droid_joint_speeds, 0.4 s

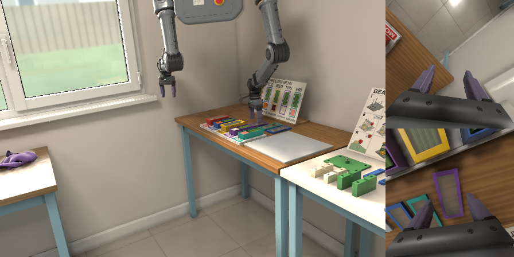R joints -23 13 -21 89 -6 -63 89, 217 -184 843, 0 0 -100, 85 52 0, 76. L joints -19 -9 26 110 -8 -90 -29, 285 360 994, 0 0 -100, 18 98 0, 66. Torso joints 721. Base. Camera -1653 -278 1400, 92 24 -30, 22 -97 -9

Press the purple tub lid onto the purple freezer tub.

[0.07, -0.02, -0.02, -0.19, 0.02, 0.12, -0.02, 0.19, 0.00, 0.00, 0.00, 0.00, 0.00, 0.00, 0.00, 0.29, 0.000, 0.000, 0.000, 0.000]
